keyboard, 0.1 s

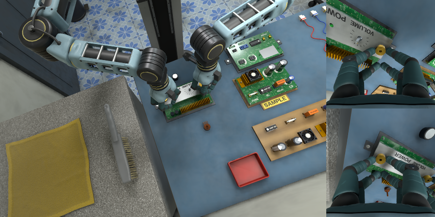R -72 608 242, 6 100 -5, 69 0 73, 19, tips 18 -17 131, 19 18 131, -19 7 128, -19 -8 128. L 69 608 291, 6 100 -6, 69 0 73, 19, tips 19 17 130, 19 -18 131, -19 -8 127, -19 7 127. Base. Camera 660, -14 93 33, 99 14 0

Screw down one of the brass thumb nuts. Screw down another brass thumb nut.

R> d1 w2 q9 z10 thumb 0 -2 0 middle 0 6 2 ring 0 -6 2 L> d1 w2 q9 z7
